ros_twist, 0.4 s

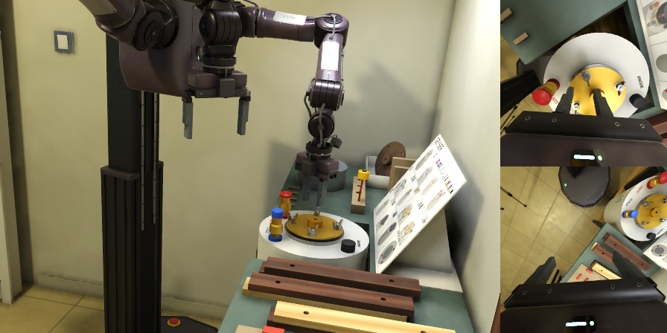R 323 -280 1158, 0 -1 -100, 58 82 -1, 110. L 439 68 916, 0 0 -100, 94 -33 0, 38. Base. Camera 833 -1193 1430, -40 86 -31, 90 44 6

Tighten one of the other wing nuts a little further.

right_twist: {linear: {x: 0.000, y: 0.001, z: 0.000}, angular: {x: 0.00, y: 0.00, z: 0.00}}
right_gripper: {position: 0.110}
left_twist: {linear: {x: 0.020, y: 0.036, z: -0.051}, angular: {x: 0.01, y: -0.01, z: 0.36}}
left_gripper: {position: 0.038}
cmd_vel: {linear: {x: 0.000, y: 0.000}, angular: {z: 0.000}}
